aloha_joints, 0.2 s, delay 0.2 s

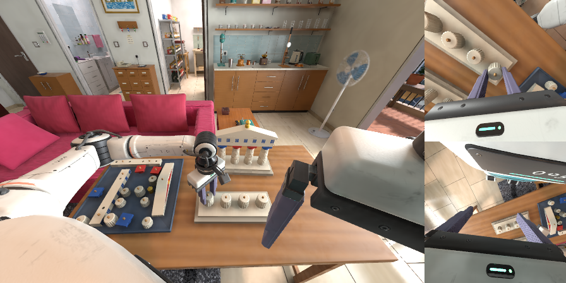R joints 115 23 -71 121 -54 101 -74, 248 -61 374, 0 0 -100, 1 100 0, 128. L joints 63 48 -74 113 -108 92 -44, 407 203 86, 0 0 -100, -96 28 0, 41. Torso joints 390. Base. Camera 146 41 593, 69 38 -61, 48 -88 0
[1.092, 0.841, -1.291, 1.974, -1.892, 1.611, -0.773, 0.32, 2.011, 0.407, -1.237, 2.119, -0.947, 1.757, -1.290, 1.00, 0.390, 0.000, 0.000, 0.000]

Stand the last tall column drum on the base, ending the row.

[1.070, 0.840, -1.304, 1.964, -1.919, 1.584, -0.778, 0.22, 2.011, 0.407, -1.237, 2.119, -0.947, 1.757, -1.290, 1.00, 0.390, 0.000, 0.000, 0.000]
